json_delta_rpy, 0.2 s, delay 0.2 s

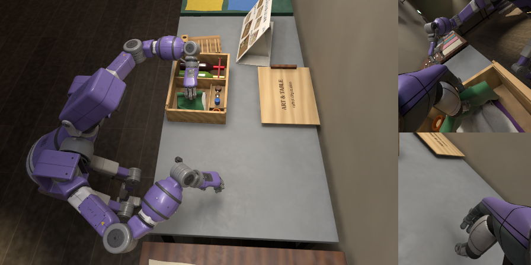R 605 -129 85, -3 -1 -100, 93 36 -4, 30, tips 15 24 124, 21 69 126, 4 69 125, -13 69 122. L 472 335 108, 0 -17 -99, -3 99 -17, 0, tips 16 -44 122, 22 -59 125, 4 -58 124, -13 -56 121. Base. Camera 656 -617 1202, -9 56 -83, 99 9 -4

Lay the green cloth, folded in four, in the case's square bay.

{"right": {"grip": 0.32}, "left": {"position": {"x": 0.4, "y": 8.3, "z": -5.3}}}
